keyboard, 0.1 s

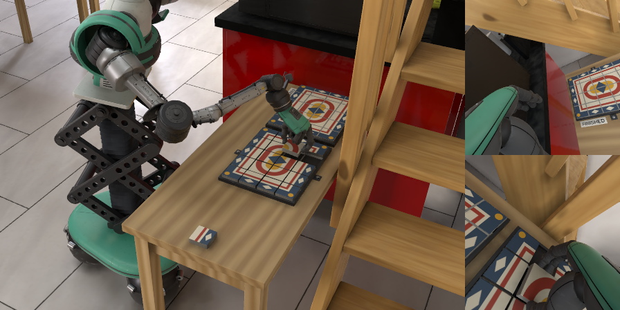R 205 1030 1450, -8 100 4, 89 9 -46, 51, tips 15 14 124, 23 79 125, 6 79 125, -11 43 56, -22 42 51. L 141 699 1894, 0 100 0, -99 0 15, 96, tips 15 12 123, 21 -106 124, 4 -106 125, -13 -107 122, -28 -104 102. Camera 1081, 0 60 80, 100 -1 0

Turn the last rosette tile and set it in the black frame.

R> s1 x15
